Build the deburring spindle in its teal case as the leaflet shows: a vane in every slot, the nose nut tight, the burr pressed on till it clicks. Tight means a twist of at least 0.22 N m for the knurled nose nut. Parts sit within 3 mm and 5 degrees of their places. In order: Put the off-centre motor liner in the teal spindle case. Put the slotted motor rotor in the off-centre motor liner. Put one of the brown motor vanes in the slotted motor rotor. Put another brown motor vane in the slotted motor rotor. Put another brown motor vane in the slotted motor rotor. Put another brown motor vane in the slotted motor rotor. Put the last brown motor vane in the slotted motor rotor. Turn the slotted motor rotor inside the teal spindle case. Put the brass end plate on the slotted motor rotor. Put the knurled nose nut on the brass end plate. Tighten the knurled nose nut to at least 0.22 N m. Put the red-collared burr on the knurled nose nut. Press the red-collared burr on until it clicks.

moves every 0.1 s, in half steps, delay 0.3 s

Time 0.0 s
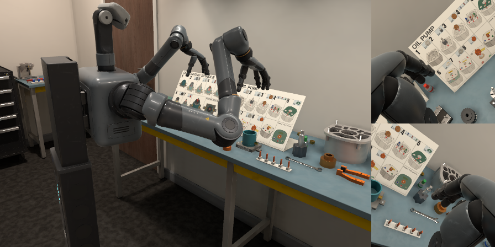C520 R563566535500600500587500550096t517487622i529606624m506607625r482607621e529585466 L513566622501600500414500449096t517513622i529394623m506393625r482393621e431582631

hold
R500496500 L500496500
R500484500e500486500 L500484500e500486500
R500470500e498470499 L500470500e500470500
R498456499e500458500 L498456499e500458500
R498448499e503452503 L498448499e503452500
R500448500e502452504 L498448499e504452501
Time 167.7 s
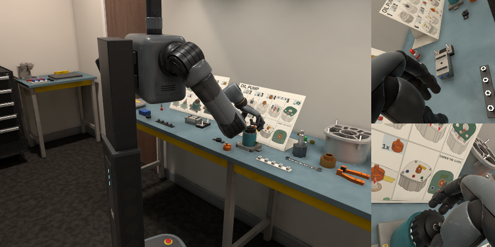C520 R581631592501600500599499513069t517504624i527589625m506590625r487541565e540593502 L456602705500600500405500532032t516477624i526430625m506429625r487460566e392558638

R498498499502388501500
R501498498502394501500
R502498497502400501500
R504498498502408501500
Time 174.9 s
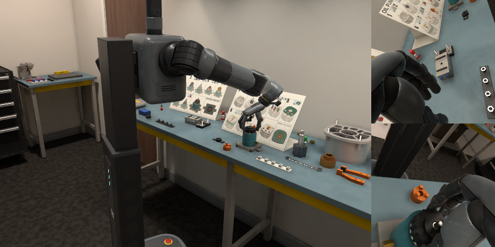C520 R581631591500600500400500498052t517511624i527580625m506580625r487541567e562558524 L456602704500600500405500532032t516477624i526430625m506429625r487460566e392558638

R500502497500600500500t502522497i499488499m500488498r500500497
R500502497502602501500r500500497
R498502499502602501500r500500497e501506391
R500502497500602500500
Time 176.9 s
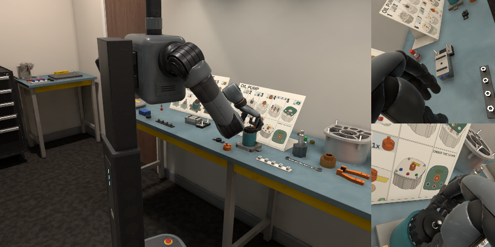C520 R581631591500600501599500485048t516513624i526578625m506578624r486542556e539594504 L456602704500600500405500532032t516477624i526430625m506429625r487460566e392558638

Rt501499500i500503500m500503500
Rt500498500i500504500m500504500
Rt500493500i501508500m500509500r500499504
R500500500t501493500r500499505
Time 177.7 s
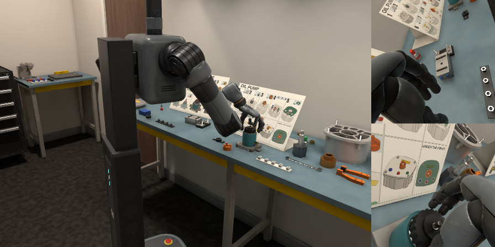C520 R581631591501600500597499476068t517504624i527588625m506588625r487541560e537594509 L456602704500600500405500532032t516477624i526430625m506429625r487460566e392558638

R498500496500396500500
R499498494500386500500r500500501
R498498496502384501500e546448406
R498498499502384501500
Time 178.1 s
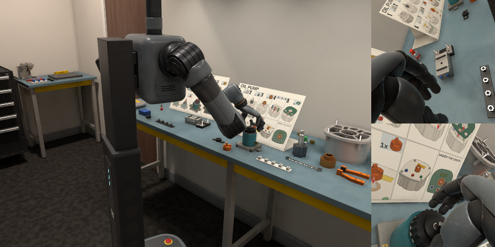C520 R581631592501600500599499511068t517504624i527589625m506589624r487540566e540593502 L456602705500600500405500532032t516477624i526430625m506429625r487460566e392558638

R498498499502388501500
R500498500502394501500
R501496498502400501500
R504498498502406501500
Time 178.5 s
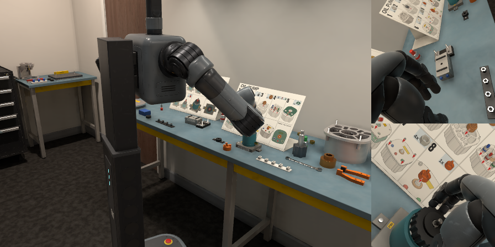C520 R581631591500600499557500582068t517504624i527589625m506589624r487540566e550583484 L456602704500600500405500532032t516477624i526430625m506429625r487460566e392558638

R504498498502410501500
R502496501500408503500
R500496503500404503500
R500496503502398501500t500504500i500496500m500496500
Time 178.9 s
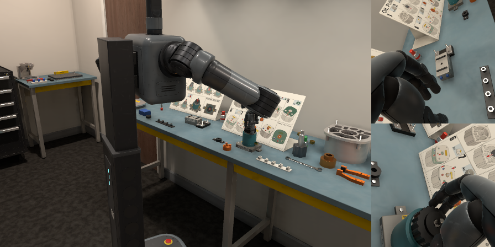C520 R581631591501600499489501599068t517504624i527589625m506589624r487540566e562566482 L456602704500600500405500532032t516477624i526430625m506429625r487460566e392558638

R499496502502390501500i500497500m500498500
R499496502499386502500t500501500i500498500
R499498502499384502500t500504500i499495500m500495500
R499498502499406502500
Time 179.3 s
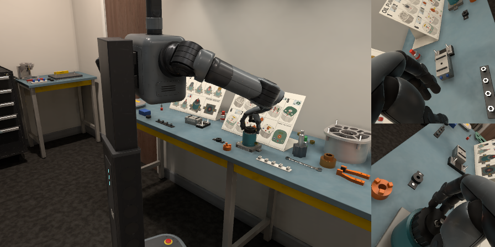C520 R581631591501600500426500567065t517506624i527587625m506587625r487540566e566562497 L456602704500600500405500532032t516477624i526430625m506429625r487460566e392558638

R499498502497450500500t500504500i500495500m500495500
R500498500498484499500t500504500i500495500m500495500
Rt500504500i500495500m500495500
Rt500504500i500500501m500500499
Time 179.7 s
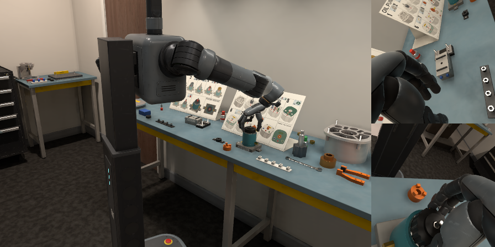C520 R581631591499600501400499500056t517510624i527582625m506583625r487540566e562559522 L456602705500600500405500532032t516477624i526430625m506429625r487460566e392558638

Rt500501500i500499500m500499500
R501500498500520500500t501508499i500495499m500495499r500500499
R501500498500560500500t501515498i499490498m500490498r500500497e521506432
R500500497500590500500t502520497i499489499m500488498
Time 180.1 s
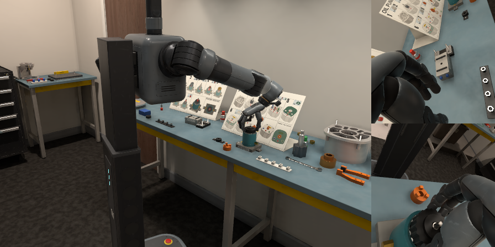C520 R581631591499600500400499497052t517513624i527580625m506582624r487540566e562559525 L456602704500600500405500532032t516477624i526430625m506429625r487460566e392558638

R501500496500600500500i499489499m500489498r500500497
R501500496502602501500t503521497i499488499m500488498r500500497
R500502497502604501500i499488498e501506391
R500502497500602500500r500500497
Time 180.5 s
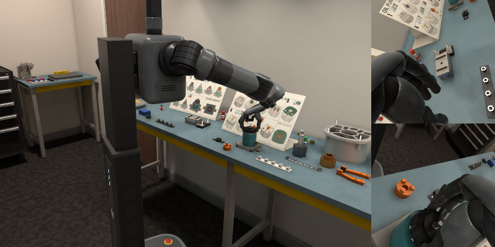C520 R581631591500600500410500543048t516514623i526578625m506580624r487540564e565560512 L456602705500600500405500532032t516477624i526430625m506429625r487460566e392558638

R500502497502596501500e486510422
R500502497502592501500r500501497e471536436
R500502497502590501500
R500500497502588501500
